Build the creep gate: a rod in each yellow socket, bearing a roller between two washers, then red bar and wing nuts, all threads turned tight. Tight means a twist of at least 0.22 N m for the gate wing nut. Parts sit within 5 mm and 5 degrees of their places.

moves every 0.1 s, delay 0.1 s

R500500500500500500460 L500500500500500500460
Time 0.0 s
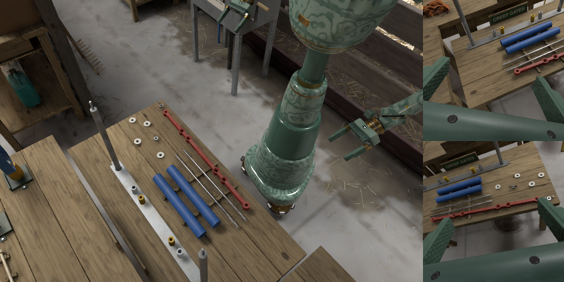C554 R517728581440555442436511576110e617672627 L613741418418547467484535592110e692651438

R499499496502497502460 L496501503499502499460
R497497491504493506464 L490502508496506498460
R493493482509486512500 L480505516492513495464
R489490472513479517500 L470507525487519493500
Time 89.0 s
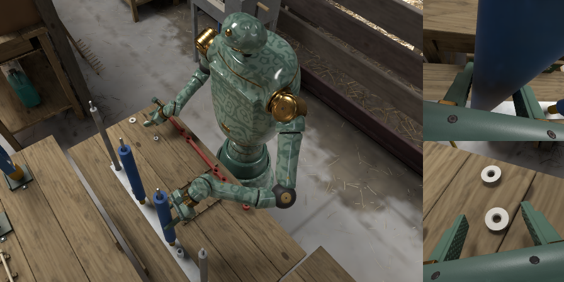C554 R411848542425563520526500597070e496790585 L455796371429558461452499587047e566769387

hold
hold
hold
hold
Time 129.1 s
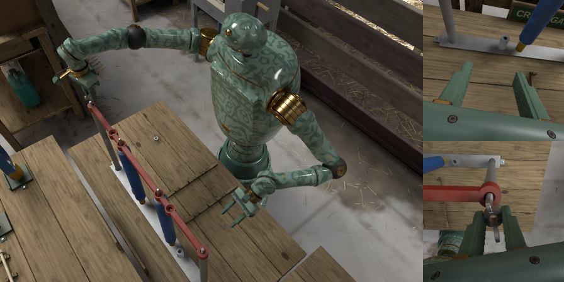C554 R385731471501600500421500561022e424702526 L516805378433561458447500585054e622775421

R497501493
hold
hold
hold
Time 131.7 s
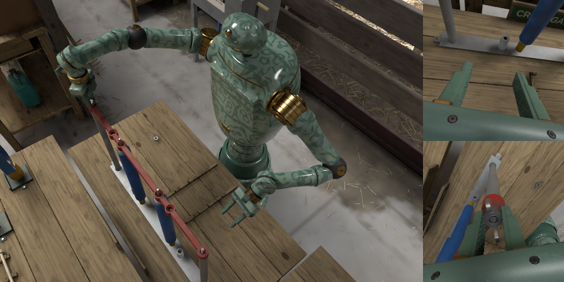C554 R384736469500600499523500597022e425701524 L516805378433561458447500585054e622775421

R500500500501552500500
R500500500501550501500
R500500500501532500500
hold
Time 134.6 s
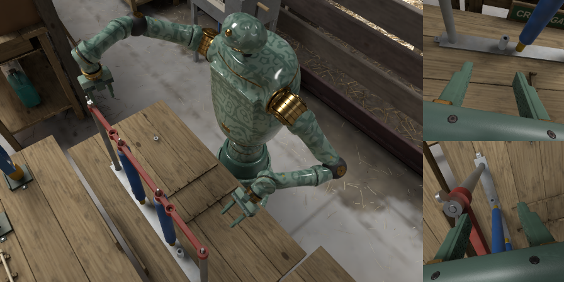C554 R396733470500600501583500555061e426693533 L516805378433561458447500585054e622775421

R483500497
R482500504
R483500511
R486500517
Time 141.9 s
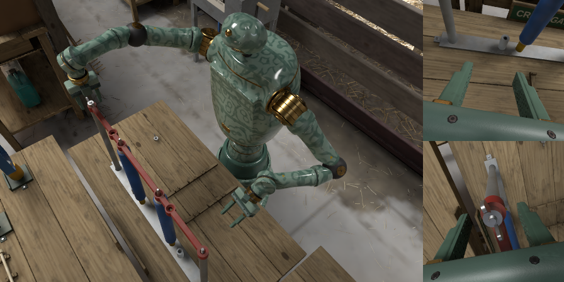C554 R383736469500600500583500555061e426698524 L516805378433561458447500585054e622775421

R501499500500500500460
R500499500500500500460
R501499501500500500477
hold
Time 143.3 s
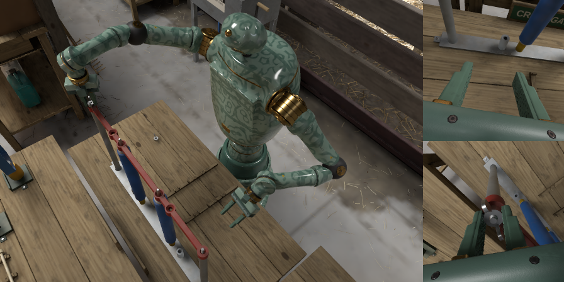C554 R383736469500600500600500509023e427696524 L515805378433561458447500585054e622775421

R501499501501531501500
R501499501500531501500e498503500
R501499501500531501500
R501499501500530501500
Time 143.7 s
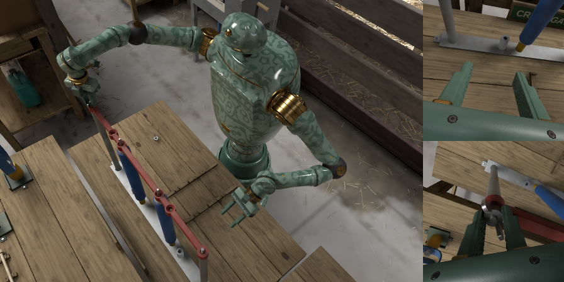C554 R383736469500600500594500466023e427696524 L515805378433561458447500585054e622775421

R501499501500530501500
R501499501500531500500e500499499
R501499501501531500500
R501499501501531500500e500502499
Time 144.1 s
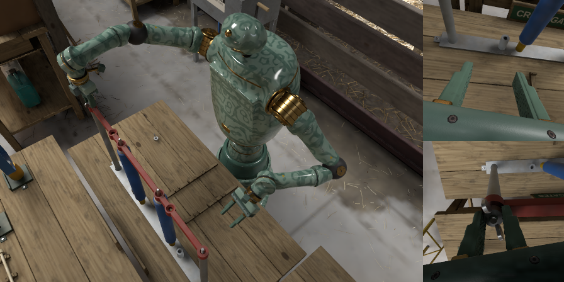C554 R383736469500600500571500429023e427696525 L515805378433561458447500585054e622775421

R501499501501530501500
R501499501500531501500
R501499501500530501500e499501500
R500499501500523500500
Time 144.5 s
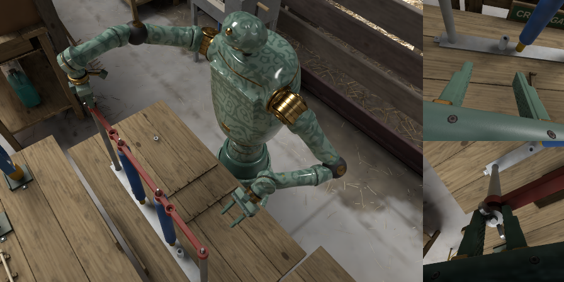C554 R384736469500600500534500406023e427696525 L516805378433561458447500585054e622775421

R499499501500515500500
R500499501500511501500
R500499501500511501500
R500499501501512500500
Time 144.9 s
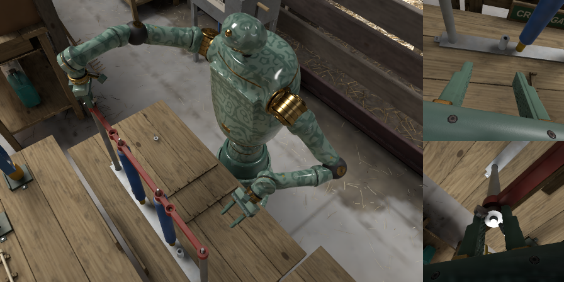C554 R384736469500600500510500401022e427696525 L516805378433561458447500585054e622775421

R500499501501512500500e500503498
R501499500500500500500e500501500
Re501499501
hold
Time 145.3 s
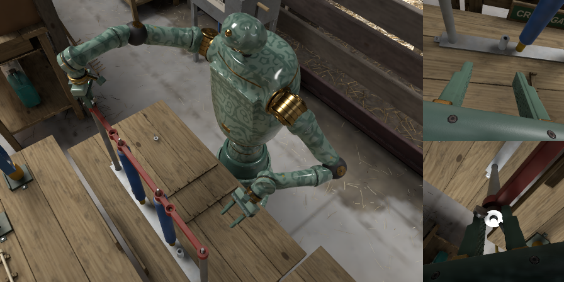C554 R384736469500600500501500400022e427696525 L515805378433561458447500585054e622775421

hold
hold
R500499501500499500530
hold
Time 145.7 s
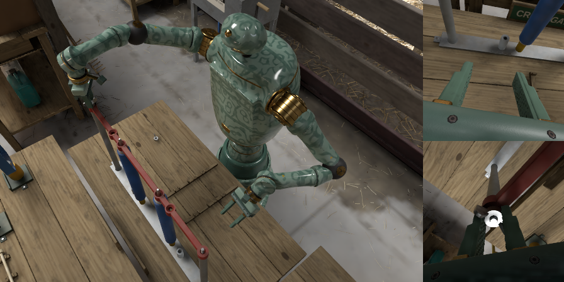C554 R384736469500600500503500400025e427696525 L515805378433561458447500585054e622775421

hold
R501500500
hold
R501497500
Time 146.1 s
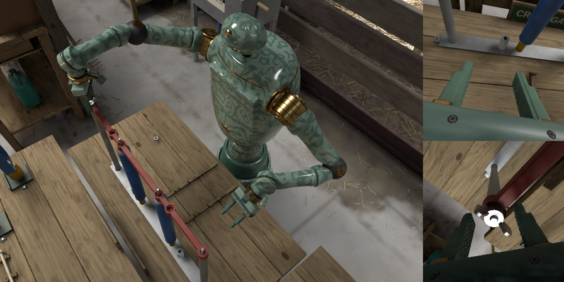C554 R384736469500600500504500400052e427696525 L515805378433561458447500585054e622775421

R500492501
R503485502
R507479504e501494503
R516477511e500488519
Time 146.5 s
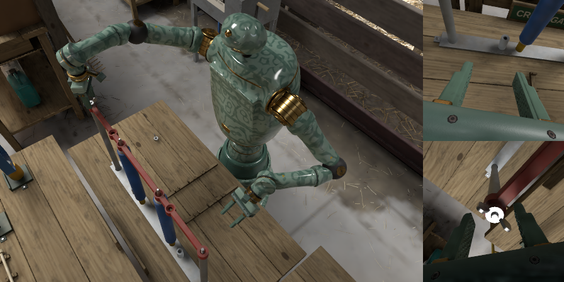C554 R384732469500600500504500400052e427695524 L515805378433561458447500585054e622775421

R525481519e498486534
R528487521
R523493516
R514497509
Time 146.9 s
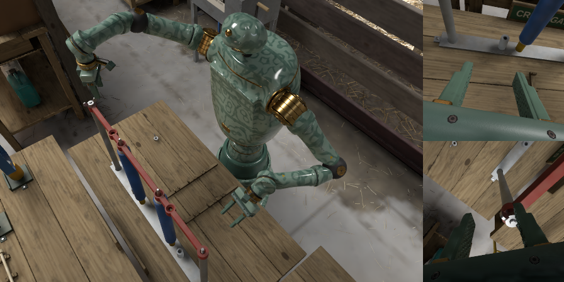C554 R394725476499600499504499400052e427690536 L516805378433561458447500585054e622775421

hold
hold
hold
B500500498
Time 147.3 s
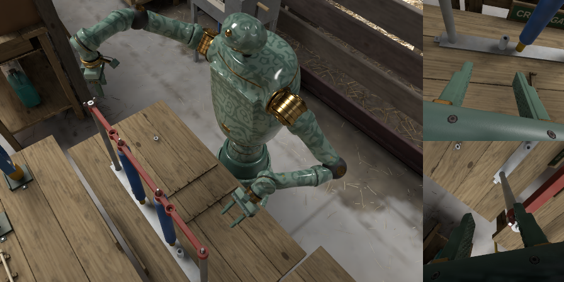C554 R396725477500600499504499400052e427689540 L516805378433561458447500585054e622775421

B501497490
B502494477
B503490462
B503486448
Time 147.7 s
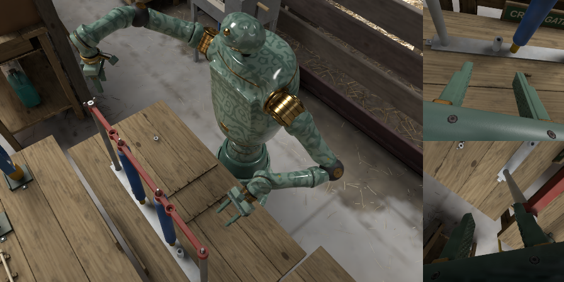C554 R394725484500600500499500400052e427689544 L509805380431561461451500587054e618775419

B504483437
B504481429
B505480426
B505479425
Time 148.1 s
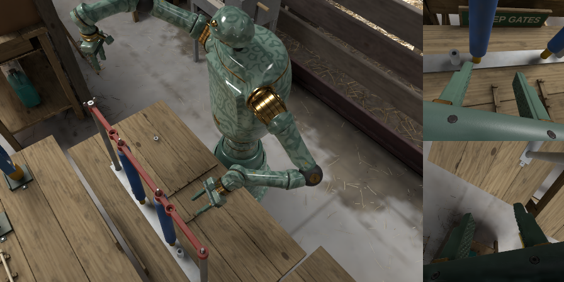C554 R386725518500600500481500402052e430689568 L480805395425561474467500595054e597775413

B505480426
B504482432
B503485442
B503487453
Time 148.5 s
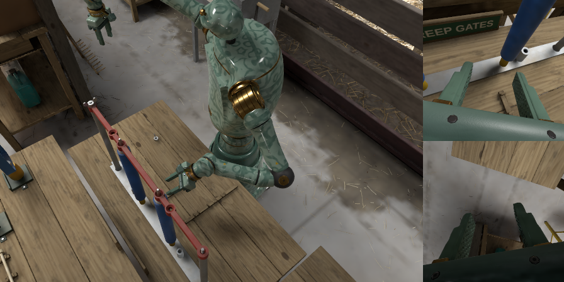C554 R386725557500600499461499408052e439689597 L452805416422561490487500599054e569775410

B502491466
B501495481
hold
R502499498
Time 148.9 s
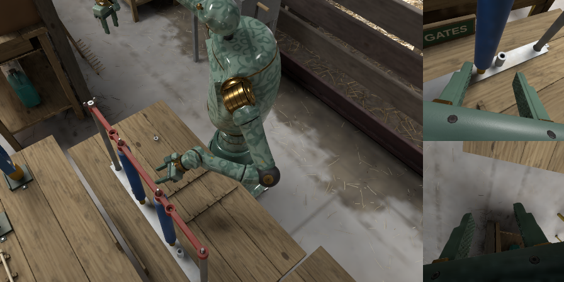C554 R388725573500600499453499412052e446689611 L442805427421561497496500600054e556775411

hold
hold
hold
hold
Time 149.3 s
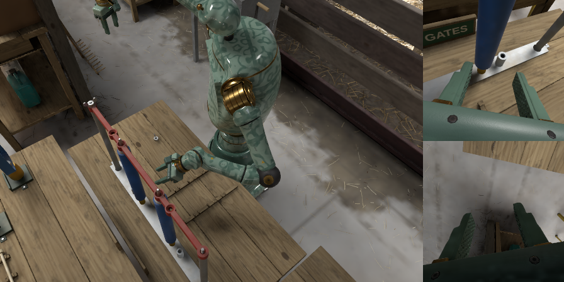C554 R388725572500600499453499411052e446689611 L442805427421561497496500600054e556775411

hold
Le498493492
Le494481479
Le490472471
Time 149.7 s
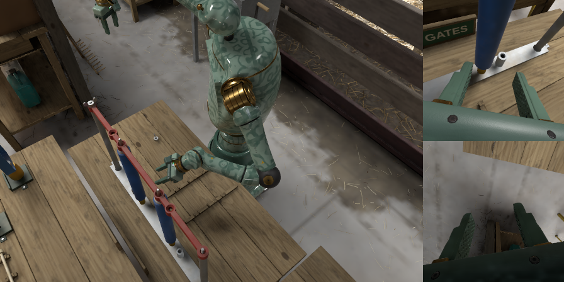C554 R388725572500600499453499411052e446689611 L442805427421561497496500600054e556774410

Le487468469
Le485468471
Le483468474
Le481468477
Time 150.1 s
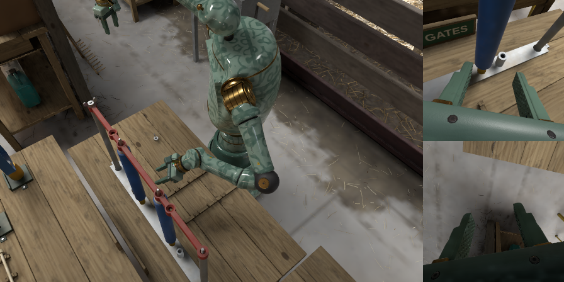C554 R388725572500600500453500411052e446689611 L443805427421561497496500600054e551762398

R501500500500500501508 L500500500501500500488e482473482
R501501500500500503500 L499504502504498499500e488489491
R502501500499500507500 L499510506508495497500e494508502
R504502501499500514500 L497518510514491495500e496523510
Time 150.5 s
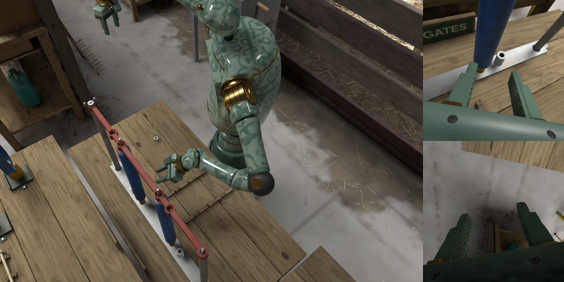C554 R388726572497600500453498412060e447689612 L442806427422562498494496600042e545753391

R506503501499500520500 L496526515519487493500
R506503501498500524500 L495530520522486491500
R506503501498500527500 L494531524524485490500
R506503501498500527500 L493530528524484489500
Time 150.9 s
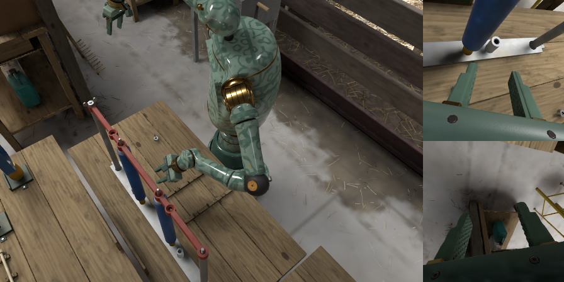C554 R390727572468595498456483412060e452693624 L440817434429570503474471592042e542765397

R507502500498499527500 L493528533524484488500
R507501500498499525500 L493527537524485488500
R507501500498499522500 L492526540523485487500e482533533
R505500500498500516500 L492524544522485485500e479532537
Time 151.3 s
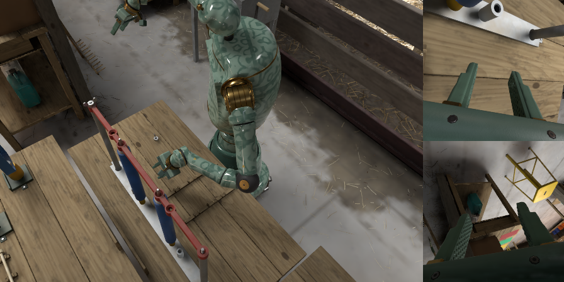C554 R393728573435576495466466412060e460700637 L437829448440579514449449569042e536779407

R503500500499500510500 L492521547520485484500
R501500500500500505500 L492518550519485483500
L493516554518484482500
L494513557516484480500e470520547
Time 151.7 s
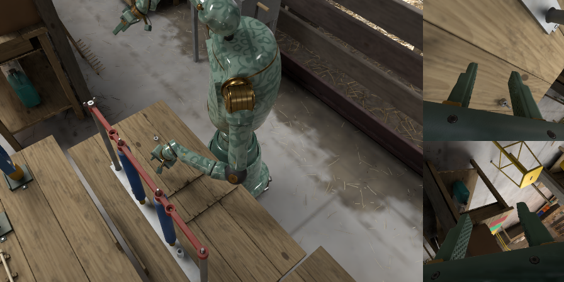C554 R394728573426567494471460413060e463704641 L433838468455585526424448539042e526791423

L494510559513484479500e468516551
L495507560510483478500e466510552
L497504559506482477500e465505554
L498500554501482477500e466500555
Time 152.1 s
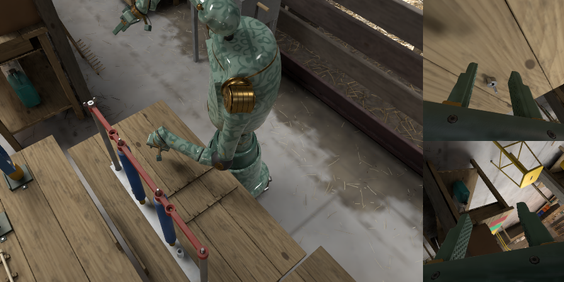C554 R394728573426567495471460413060e463704641 L431842492475591534405470510042e513798444

L497497549496481479500
L495494539491479482500
L494493530487478486500
L492493519484478490500e472483534
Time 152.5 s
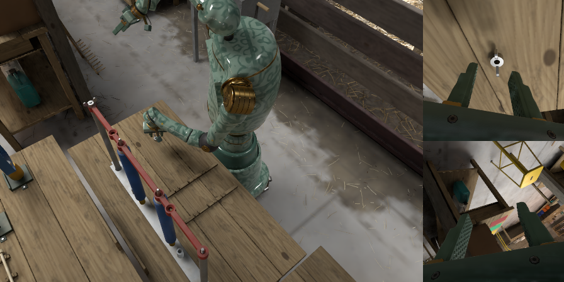C554 R394728573426567495471461413060e463704641 L429842511494597523402498483042e499796466

L492497511484481494500e472483519
L492507504487486497500e476486507
L495517501492491499500e485491503
L498519500e493496500
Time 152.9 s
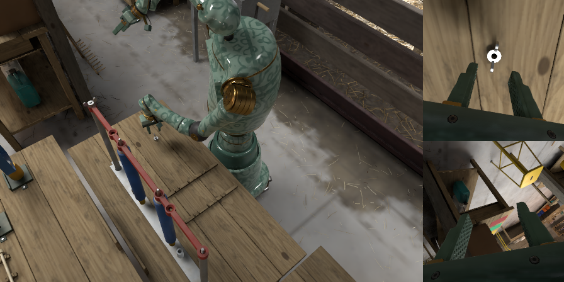C554 R394728573426567495471461413060e463704641 L426843516500600502408500460042e488789476

L500515500499499500500
L501508500
hold
L500500500
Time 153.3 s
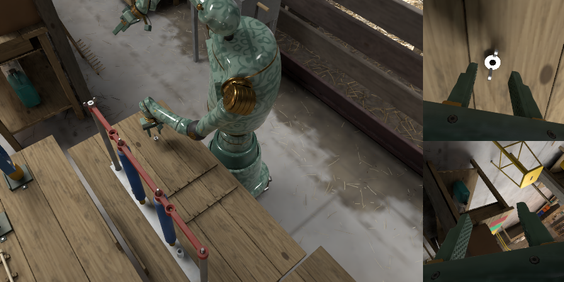C554 R394728573426567495471460413060e463704641 L426848516500600500409500458042e486788476

hold
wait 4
L501499499
hold
hold
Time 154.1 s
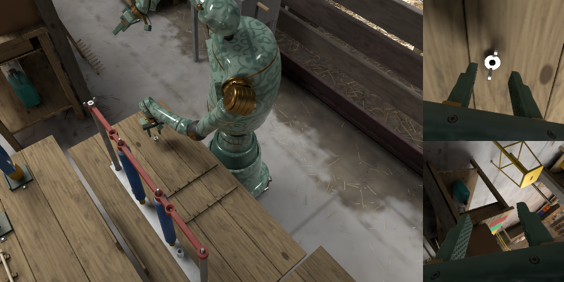C554 R394728573426567495471460413060e463704641 L426848516500600500409500458042e486788476

L501501500
L501507501500499500500
L501515501
L500522501
L500524500
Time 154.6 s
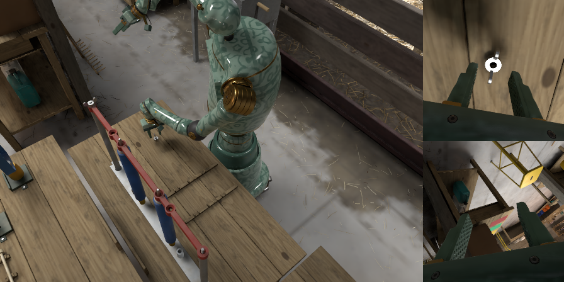C554 R394728573426567495471460413060e463704641 L426851516500600500410500457042e486788476

L500518500
L501511500
hold
L500501500
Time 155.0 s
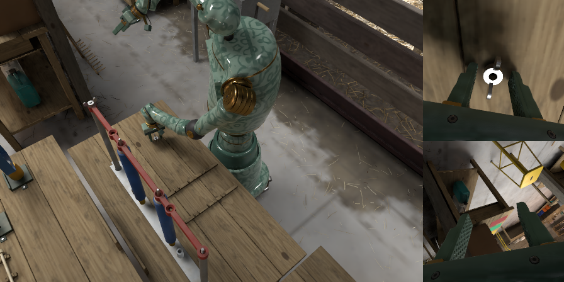C554 R394728573426567495471460413060e463704641 L426859516500600500410500457042e484787477

hold
hold
L501499500500500500460
L501499500500500500460
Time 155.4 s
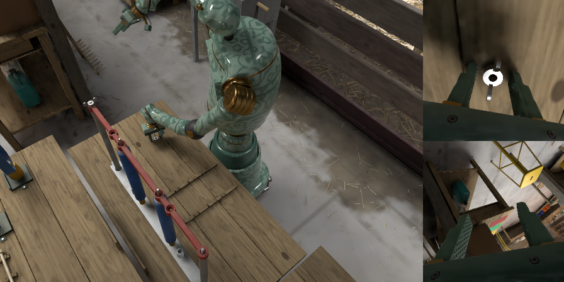C554 R394728573426567495471460413060e463704641 L426859516500600500410500457042e484787477

L501500500500500500460
L500500500
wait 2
L500497500
L500491500
